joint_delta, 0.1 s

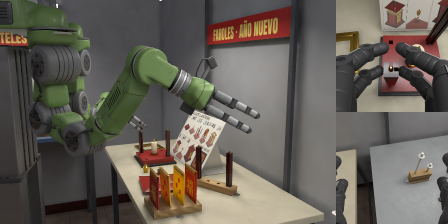R joints 46 -16 80 74 72 -106 95, 545 -449 438, 86 0 -50, 0 -100 1, 126, tips 18 -74 147, 18 74 147, -18 74 147, -18 -74 147. L joints 74 -13 60 57 74 -98 55, 382 625 189, 75 12 -65, 14 -99 -2, 8, tips 18 12 146, 18 -12 146, -18 -19 146, -18 16 146. Torso joints 781. Base. Camera 267 -1170 576, 15 98 -17, 99 -15 -2

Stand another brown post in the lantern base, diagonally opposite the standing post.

Ri500500500m500500500 L500500500500500501500522t500511501i500489501m500496500r500507501
